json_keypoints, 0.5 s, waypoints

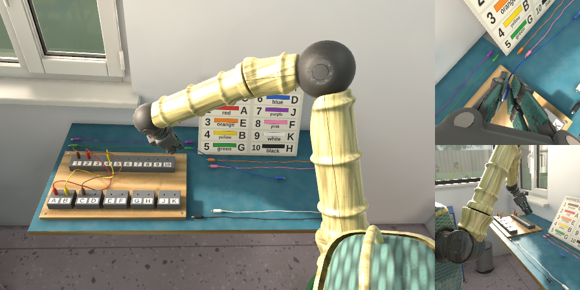R 724 -349 160, 4 -51 -86, -87 41 -28, 11. Base. Camera 204 245 931, 37 -62 -69, -81 -58 10
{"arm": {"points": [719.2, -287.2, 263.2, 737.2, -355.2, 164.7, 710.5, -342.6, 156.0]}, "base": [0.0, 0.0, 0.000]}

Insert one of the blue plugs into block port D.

{"arm": {"points": [819.0, -133.5, 240.4, 857.3, -229.4, 178.5, 838.4, -230.7, 172.0]}, "base": [0.1, 0.1, 0.000]}
